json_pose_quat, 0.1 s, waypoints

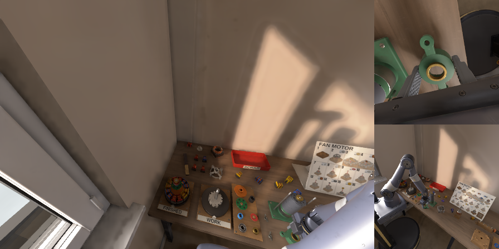R 313 -227 32, 0 0 -100, -100 -7 0, 58. Base. Camera 25 179 764, 77 24 -59, 30 -95 0
{"arm": {"position": [0.313, -0.227, 0.032], "rotation": [0.000, -0.733, 0.680, 0.000], "gripper": 0.058}, "base": [0.000, 0.000, 0.000]}

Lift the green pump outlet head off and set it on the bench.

{"arm": {"position": [0.314, -0.228, 0.020], "rotation": [0.001, -0.733, 0.681, -0.003], "gripper": 0.048}}
